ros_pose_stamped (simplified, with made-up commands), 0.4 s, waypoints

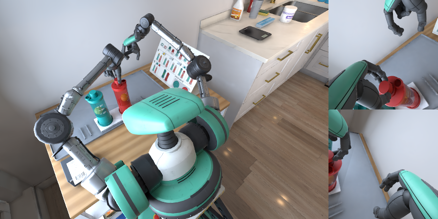R 662 -168 275, -1 -1 -100, 77 64 -1, 44, tips 15 17 124, 23 76 125, 6 76 125, -10 40 66, -21 39 59. L 566 -21 253, 0 -2 -100, -100 1 0, 24, tips 15 -28 124, 24 -67 125, 6 -67 125, -10 -43 56, -22 -42 50. Base. Camera -116 193 786, 53 -39 -75, -61 -79 -2
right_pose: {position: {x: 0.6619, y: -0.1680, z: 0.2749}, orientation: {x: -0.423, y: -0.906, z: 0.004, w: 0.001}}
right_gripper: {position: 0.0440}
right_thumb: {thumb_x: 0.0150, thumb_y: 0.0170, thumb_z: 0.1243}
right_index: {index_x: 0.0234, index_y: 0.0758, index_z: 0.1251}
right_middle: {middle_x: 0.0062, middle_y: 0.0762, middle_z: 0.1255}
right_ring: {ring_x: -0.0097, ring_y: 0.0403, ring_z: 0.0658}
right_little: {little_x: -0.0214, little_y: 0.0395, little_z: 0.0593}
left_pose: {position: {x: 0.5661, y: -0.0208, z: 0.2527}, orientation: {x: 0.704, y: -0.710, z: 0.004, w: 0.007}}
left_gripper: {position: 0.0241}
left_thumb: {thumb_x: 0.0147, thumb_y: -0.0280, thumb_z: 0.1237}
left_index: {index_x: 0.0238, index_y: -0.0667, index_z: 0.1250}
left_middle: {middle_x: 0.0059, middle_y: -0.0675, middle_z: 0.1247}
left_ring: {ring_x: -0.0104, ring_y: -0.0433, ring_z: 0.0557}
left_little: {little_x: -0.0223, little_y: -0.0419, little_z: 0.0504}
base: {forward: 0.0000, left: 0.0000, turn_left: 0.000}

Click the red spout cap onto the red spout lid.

right_pose: {position: {x: 0.6619, y: -0.1679, z: 0.2748}, orientation: {x: -0.423, y: -0.906, z: 0.004, w: 0.001}}
right_gripper: {position: 0.0438}
right_thumb: {thumb_x: 0.0151, thumb_y: 0.0163, thumb_z: 0.1241}
right_index: {index_x: 0.0234, index_y: 0.0751, index_z: 0.1251}
right_middle: {middle_x: 0.0062, middle_y: 0.0770, middle_z: 0.1253}
right_ring: {ring_x: -0.0098, ring_y: 0.0402, ring_z: 0.0659}
right_little: {little_x: -0.0213, little_y: 0.0395, little_z: 0.0589}
left_pose: {position: {x: 0.5656, y: -0.0210, z: 0.2410}, orientation: {x: 0.704, y: -0.710, z: 0.003, w: 0.007}}
left_gripper: {position: 0.0095}
left_thumb: {thumb_x: 0.0166, thumb_y: -0.0550, thumb_z: 0.1137}
left_index: {index_x: 0.0215, index_y: -0.0529, index_z: 0.1208}
left_middle: {middle_x: 0.0057, middle_y: -0.0531, middle_z: 0.1193}
left_ring: {ring_x: -0.0107, ring_y: -0.0427, ring_z: 0.0555}
left_little: {little_x: -0.0219, little_y: -0.0419, little_z: 0.0503}
base: {forward: 0.0000, left: 0.0001, turn_left: 0.000}
